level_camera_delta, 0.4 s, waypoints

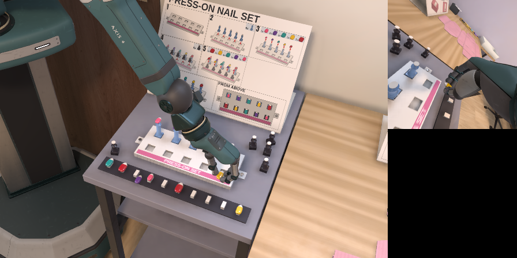R 82 778 608, 1 100 1, 87 -1 -49, 9, tips 15 33 124, 24 58 125, 6 57 126. Base. Camera 828, 2 72 70, 100 -2 0

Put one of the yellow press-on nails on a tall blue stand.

R487472589503491499491t500503499i500499500m500497499 B500500500
